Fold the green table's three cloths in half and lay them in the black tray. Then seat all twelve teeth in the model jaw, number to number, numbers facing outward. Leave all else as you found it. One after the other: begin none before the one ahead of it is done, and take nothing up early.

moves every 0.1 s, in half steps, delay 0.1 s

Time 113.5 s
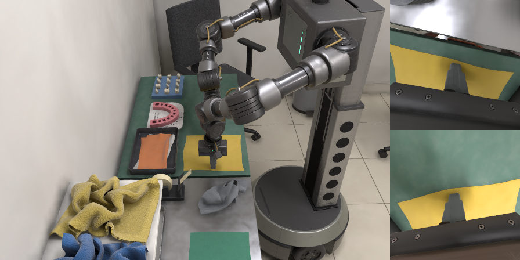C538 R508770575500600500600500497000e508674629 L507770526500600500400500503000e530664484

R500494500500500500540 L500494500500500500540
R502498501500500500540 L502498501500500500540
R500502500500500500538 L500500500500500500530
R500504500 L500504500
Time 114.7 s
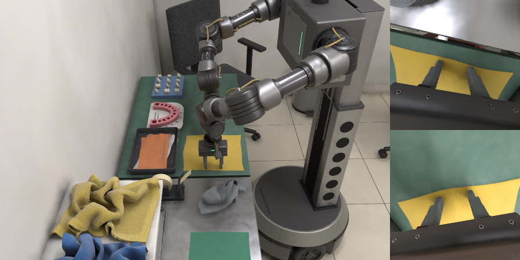C538 R508770575501600500600499497050e508674629 L507770526500600500400500503050e530664484

R502506501 L500506500
L500508500
R500506500
R500508500
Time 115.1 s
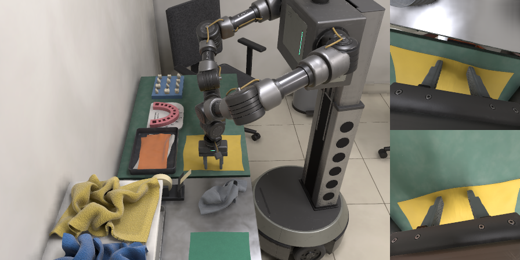C538 R508771575500600500600500497050e508674629 L507771526500600500400500503050e530664484

hold
R502506501500500500494 L500508500500500500494
hold
L500506500
hold
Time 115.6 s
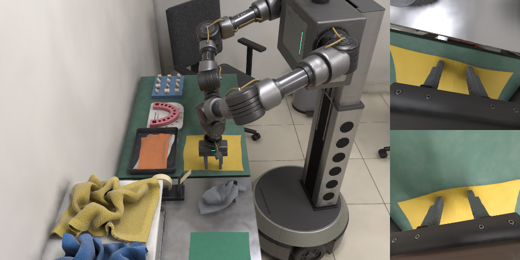C538 R509771575500600500600500497045e508674629 L507771526500600500400500504045e530664484

R499506502501500498494 L500506500501500498493
hold
R500506500500500500494 L500508500500500500495
hold
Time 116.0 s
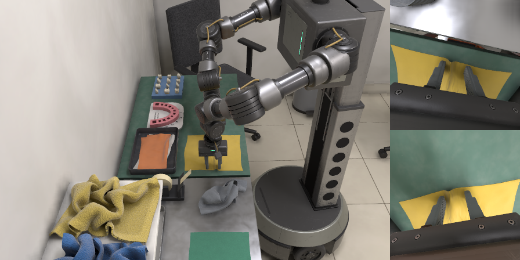C538 R508771575500600500600500497035e508674629 L507771526500600500400500504035e530664484

R500506500500500500494 L503506499500500500493
hold
R500508500498500499494 L500506500501500498495
L500508500
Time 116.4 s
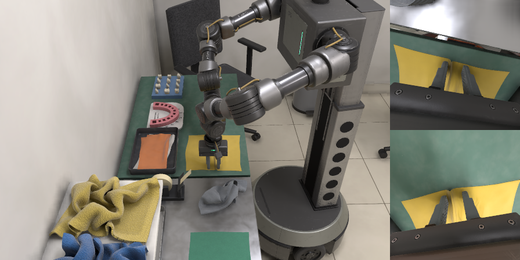C538 R508771575500600500600500497025e508674629 L507771526500600500400500504025e530664484

R499506502501500498493 L500508500500500500494
hold
R500506500500500500495 L501506498500500500493
hold
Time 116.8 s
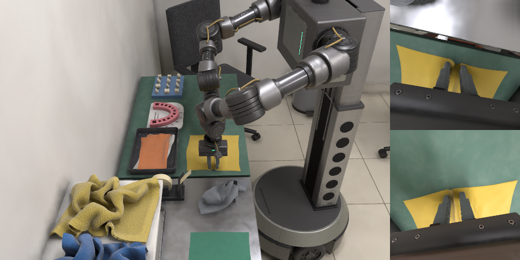C538 R508771575500600500600500497015e508674629 L507771526500600500400500503015e530664484

R500506500500500500494 L500508500501500498495
R500508500
R502508501501500498497 L500506500500500500497
R502506501
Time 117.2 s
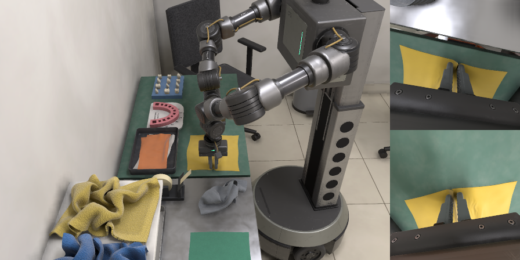C538 R508771575500600500600500497010e508674629 L507771526500600500400500503010e530664484

L500508500
hold
hold
L500506500
hold
R502508501
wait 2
R504506500498500499490
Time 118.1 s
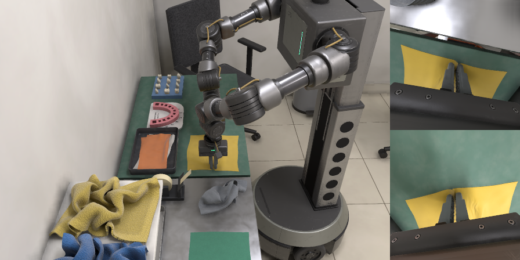C538 R508771575500600500600500497006e508674629 L507771526500600500400500503006e530664484

L500508500
hold
R504508502
L500506500
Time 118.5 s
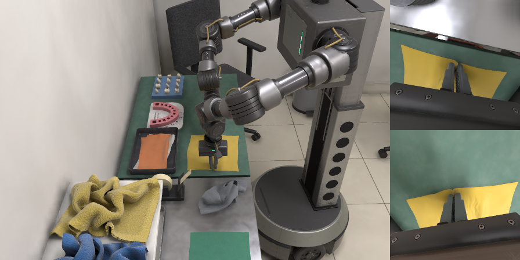C538 R508771575500600499600500497002e508674629 L507771526500600500400500503006e530664484

hold
hold
R504506502
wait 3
R502508501
hold
L500508500
R504506502
hold
hold
R502508501 L500506500
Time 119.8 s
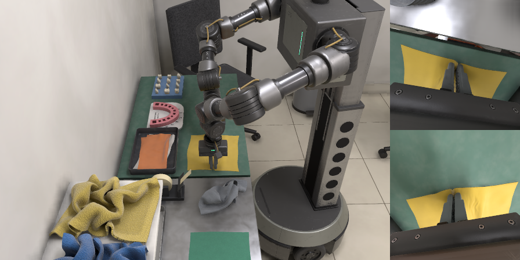C538 R508771575500600499600500497002e508674629 L507771526500600500400500503006e530664484

hold
hold
R502506501
L500508500
hold
R502508501
L500506500
hold
R502506501
L500508500
hold
hold
R502508501 L500506500
hold
hold
R502506501 L500508500
hold
hold
R502508501 L500506500
hold
hold
R502506501 L500508500
hold
hold
R502508501 L500506500
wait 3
R502500501502500501510
R504500500502502501515
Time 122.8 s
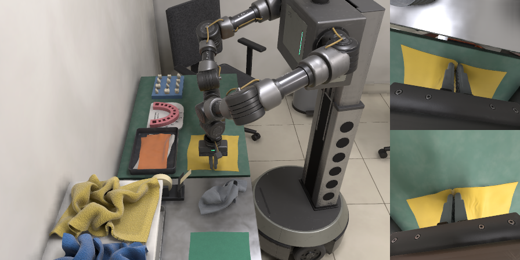C538 R508771575500600500600500497002e508674629 L507771526500600500400500503006e530664484

R509500500501502503500
R511498501501500503510
R513498500501500503500
R512500499
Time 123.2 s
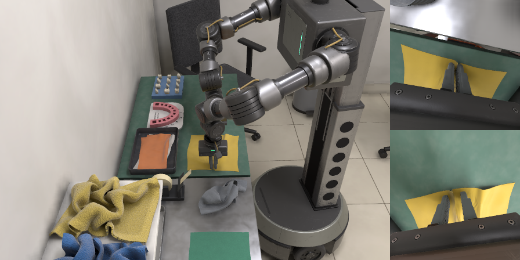C538 R510770575498600501600502496027e508674629 L507771526500600500400500503006e530664484

R507502499
hold
hold
hold
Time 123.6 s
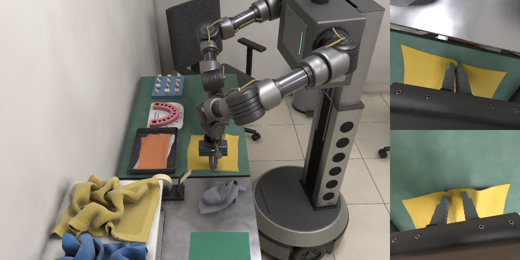C538 R512770575498600501600502496027e508675628 L507771526500600500400500503006e530664484

R500502500
R500504500
R500506500
R500506500
R500508500
hold
R497506501499500502494
hold
R496506500500500500490
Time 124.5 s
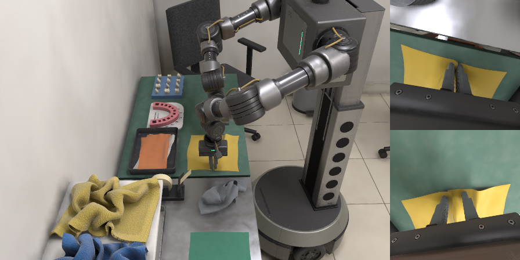C538 R512770575498600500600502497025e508675629 L507771526500600500400500503006e530664484

R491506500
R490506502500500500494
R490506502
R490506502502502501496
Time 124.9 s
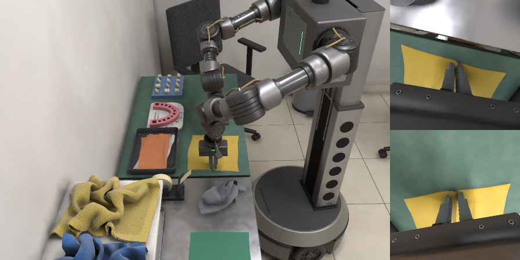C538 R511771575499600500600501497013e508675629 L507771526500600500400500503005e530664484

R490506502
R490506502500500500497
R490506502
R490504502
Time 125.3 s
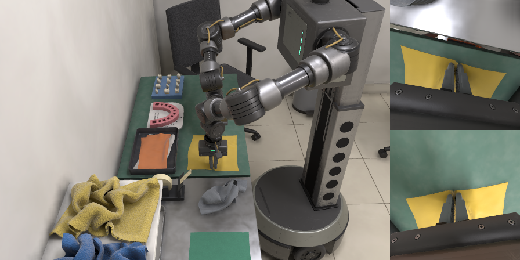C538 R510771575499600500600501497004e508675629 L507771526500600500400500503005e530664484

R490506502
R490506502500500500495
hold
hold
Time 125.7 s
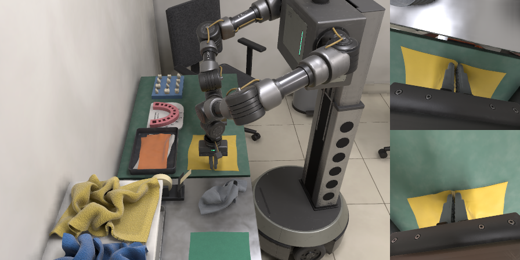C538 R509771575500600500600500497003e508675629 L507771526500600500400500503005e530664484

hold
R495502502 L498504499
R495498502 L498500499
R495490502 L498492499500500500495
R495482502 L498484499
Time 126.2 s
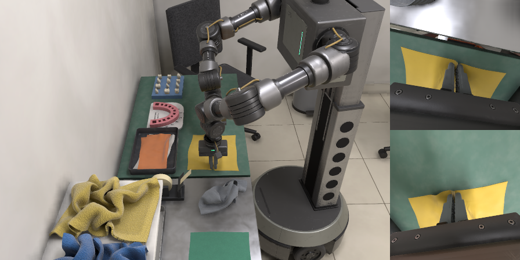C538 R509770575499600500600501497003e508674629 L507770526500600500400500504005e530664484

R496474500 L498474499
R498470499 L497468501
R497466501 L497464501
R495462502e492464498 L497462501501498498500
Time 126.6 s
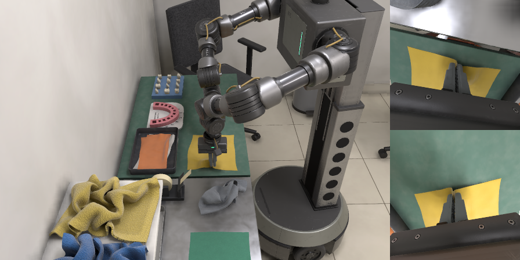C538 R508765575499600500600501497003e506670630 L506765526500600500400500504003e530659483

R494458499e491448496 L496458500
R496456500500498500500e492450498 L498458499
R496454500 L497454501
R495454502e495456502 L495452502
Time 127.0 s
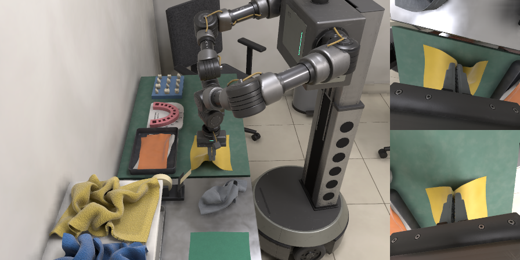C538 R507756575499600500600501497003e505660630 L506756526500600501400500503003e531653481

R495454502e495448496 L496452500
R494452499e496452498 L496454500
R496454500e497450501 L496456498498498499500
R496454500e500446500 L496456500
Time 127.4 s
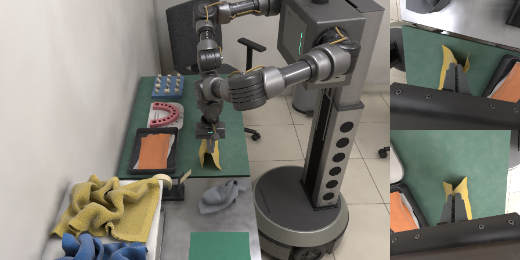C538 R506746575499600500600501497003e504650630 L504746526500600500400500502003e531646480

R495458502500498500500e502454501 L497456501
R495460502 L497460501
R496464500 L496464500
R496468498 L497468501
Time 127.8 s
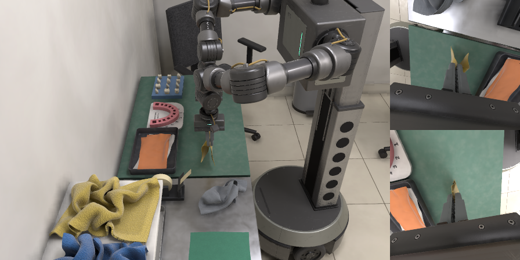C538 R504737575499600500600501498003e504642631 L504737526500600500400500502003e532640480

R496474500 L497474501
R497478501 L498478499
R500484500 L500484500
R500490500 L500490500500498500500
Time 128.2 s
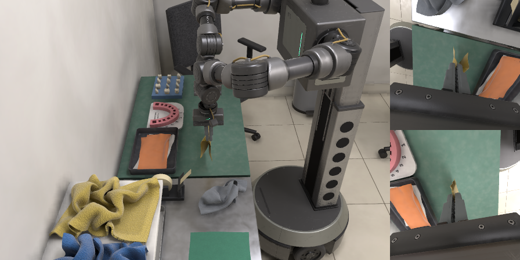C538 R504731575499600500600501498003e505638631 L503731526500600500400500502003e533637480

L500496500
hold
hold
R500500500
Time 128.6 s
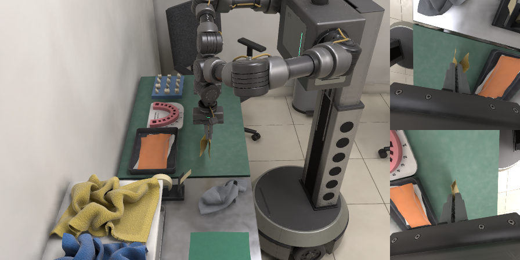C538 R504730575499600500600501498003e505638631 L503731526500600500400500501003e533637480

hold
hold
hold
hold
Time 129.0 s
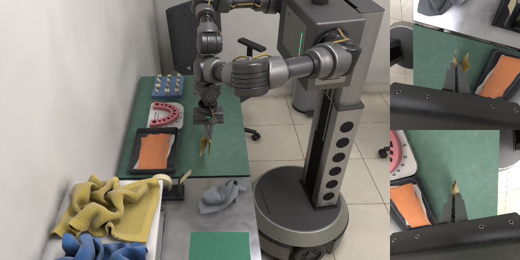C538 R504730575499600500600501498003e505638631 L503731526500600500400500501003e533637480

hold
hold
hold
hold
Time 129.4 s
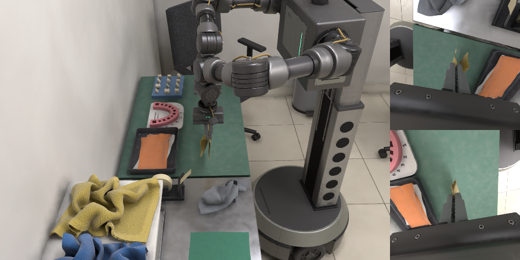C538 R504730575499600500600501498003e505638631 L503731526500600500400500501003e533637480

hold
hold
hold
hold
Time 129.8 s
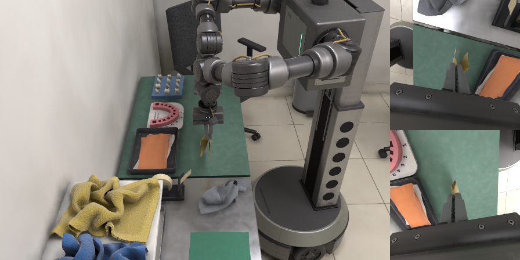C538 R504730575499600500600501498003e505638631 L503731526501600500400501501003e533637480

R484494501499498502500 L484494501501502503500
R468490502500498504500 L469490501501502507500
R461488503499500506500 L462488502500500509500
R462488502500500509500 L461488503499500511500
